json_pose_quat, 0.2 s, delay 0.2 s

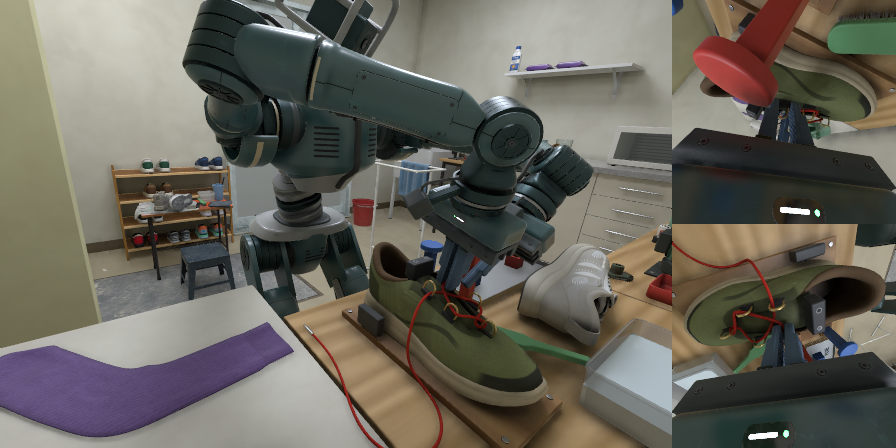R 487 -82 924, -24 14 -96, -97 1 24, 5. L 486 -49 921, -19 -67 -72, 97 0 -25, 16. Base. Camera 722 -453 1129, -77 55 -31, 57 82 5
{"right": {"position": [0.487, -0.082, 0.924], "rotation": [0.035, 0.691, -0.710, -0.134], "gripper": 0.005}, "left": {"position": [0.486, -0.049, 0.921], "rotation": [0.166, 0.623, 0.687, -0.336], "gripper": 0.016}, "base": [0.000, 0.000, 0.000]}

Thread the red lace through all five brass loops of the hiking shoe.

{"right": {"position": [0.486, -0.082, 0.924], "rotation": [0.035, 0.691, -0.709, -0.135], "gripper": 0.000}, "left": {"gripper": 0.000}}
